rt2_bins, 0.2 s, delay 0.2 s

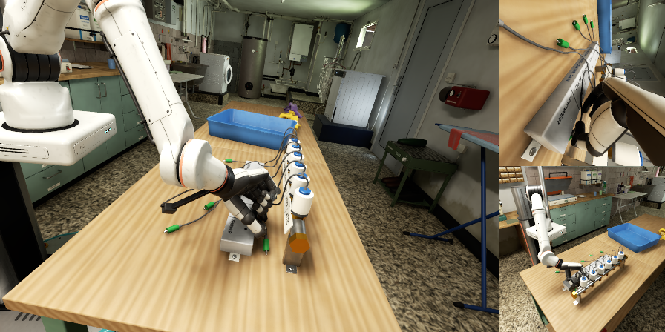R 706 -235 34, 67 -16 -72, 22 98 -1, 10, tips 24 44 155, 25 90 156, 9 62 106, -14 57 94, -30 56 84. Base. Camera 577 -721 421, 12 90 -42, 99 -7 12

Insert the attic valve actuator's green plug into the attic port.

0 128 128 128 128 128 128 242 128 130 128 129 126 128 128 128 128 128 128 128 128 128 128 128 128 128
